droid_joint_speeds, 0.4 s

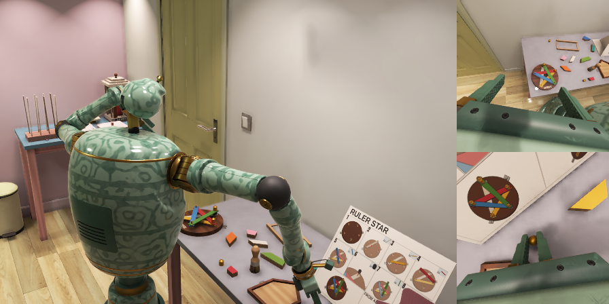R joints 56 108 -112 106 36 -27 -68, 183 -651 38, 23 -34 -91, -83 -56 0, 17. L joints 79 66 -35 134 127 -102 -130, 403 207 435, 48 -45 -75, -73 -68 -6, 110. Torso joints 347. Base. Camera -950 -943 970, 82 46 -34, 50 -87 2

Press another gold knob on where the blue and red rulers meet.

[-0.27, 0.35, 0.65, 0.53, 0.62, -0.31, -0.53, 1.00, 0.01, -0.01, -0.01, -0.01, 0.01, -0.01, 0.01, 0.00, -0.002, 0.000, 0.000, 0.000]
